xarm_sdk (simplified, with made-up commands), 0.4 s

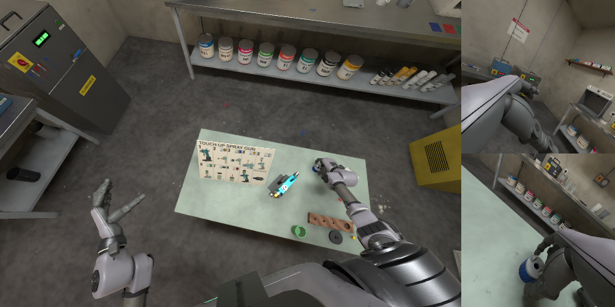R 296 -622 30, 3 -1 -100, 92 -38 3, 37, tips 15 10 124, 24 82 126, 5 43 74, -11 40 66, -27 38 59. L 383 286 452, 78 -52 -36, -61 -77 -22, 96, tips 15 12 123, 26 -105 124, 5 -106 125, -16 -106 122, -40 -102 103. Base. Head -18 69. Camera 213 -17 958, 34 -11 -93, -31 -95 0
right.set_servo_cartesian([296.1, -621.8, 29.5, 178.5, -0.2, 67.4])
right.set_gripper_position(327)
right.move_thumb(15.1, 10.5, 124.3)
right.move_index(23.6, 81.7, 125.9)
right.move_middle(5.0, 43.1, 73.8)
right.move_ring(-11.3, 40.3, 66.1)
right.move_little(-27.1, 37.7, 59.0)
left.set_servo_cartesian([383.3, 286.2, 451.6, -148.7, -65.4, -67.4])
left.set_gripper_position(850)
left.move_thumb(15.0, 12.0, 123.1)
left.move_index(25.9, -105.4, 124.4)
left.move_middle(5.0, -106.2, 125.3)
left.move_ring(-16.1, -106.3, 121.7)
left.move_little(-39.7, -102.0, 103.2)
base.move(0.0, 0.0, 0.0)
head.move(-17.9, 68.8)

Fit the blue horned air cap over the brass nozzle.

right.set_servo_cartesian([295.8, -622.8, 26.5, 178.5, -0.1, 67.3])
right.set_gripper_position(330)
right.move_thumb(15.2, 10.3, 124.2)
right.move_index(23.4, 81.7, 125.9)
right.move_middle(5.0, 43.1, 73.9)
right.move_ring(-11.2, 40.4, 66.1)
right.move_little(-27.2, 37.8, 58.3)
left.set_servo_cartesian([383.3, 286.2, 451.3, -148.7, -65.4, -67.4])
base.move(-0.1, 0.1, 0.0)
head.move(-17.8, 68.8)
